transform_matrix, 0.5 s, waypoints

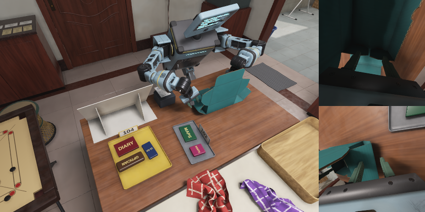R 607 -206 91, -5 46 -89, 10 -88 -46, 47. L 544 95 89, -1 0 -100, -100 -8 1, 63. Base. Camera 1304 -646 916, -66 20 -73, 30 95 -2
right matrix: 0.994 0.104 -0.046 0.607 0.113 -0.883 0.456 -0.206 0.007 -0.458 -0.889 0.091; gripper: 0.047
left matrix: 0.076 -0.997 -0.008 0.544 -0.997 -0.076 0.001 0.095 -0.002 0.008 -1.000 0.089; gripper: 0.063
base: 0.000 0.000 0.000

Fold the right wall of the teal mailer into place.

right matrix: 0.993 0.104 -0.052 0.580 0.116 -0.879 0.462 -0.141 0.002 -0.465 -0.885 0.093; gripper: 0.048
left matrix: 0.080 -0.997 0.000 0.545 -0.997 -0.080 0.001 0.095 -0.001 0.000 -1.000 0.075; gripper: 0.062
base: 0.001 0.001 0.000
